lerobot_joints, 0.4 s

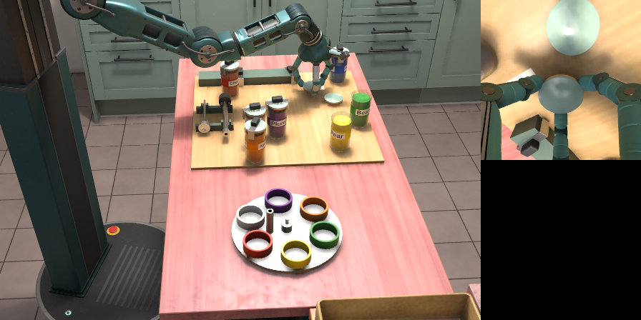R joints -27 51 57 12 -70 162, 619 297 40, 0 0 -100, -71 -71 0, 49, tips 0 -33 151, 29 17 151, -29 17 151. Torso joints 635. Base. Camera 757 -1255 962, -18 77 -61, 98 22 -2
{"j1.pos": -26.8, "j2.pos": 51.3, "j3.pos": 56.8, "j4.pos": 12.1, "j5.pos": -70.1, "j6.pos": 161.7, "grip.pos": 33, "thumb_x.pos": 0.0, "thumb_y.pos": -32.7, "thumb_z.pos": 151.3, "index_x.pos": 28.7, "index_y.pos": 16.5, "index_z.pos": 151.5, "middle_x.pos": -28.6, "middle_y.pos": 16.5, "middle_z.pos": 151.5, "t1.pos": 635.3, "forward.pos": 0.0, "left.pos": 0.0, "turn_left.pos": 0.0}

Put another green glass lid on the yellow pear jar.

{"j1.pos": -19.3, "j2.pos": 54.2, "j3.pos": 63.0, "j4.pos": 14.8, "j5.pos": -80.0, "j6.pos": 159.0, "grip.pos": 23, "thumb_x.pos": 0.0, "thumb_y.pos": -22.2, "thumb_z.pos": 148.0, "index_x.pos": 12.6, "index_y.pos": 7.1, "index_z.pos": 145.7, "middle_x.pos": -12.6, "middle_y.pos": 7.1, "middle_z.pos": 145.6, "t1.pos": 635.3, "forward.pos": -0.1, "left.pos": 0.0, "turn_left.pos": 0.0}
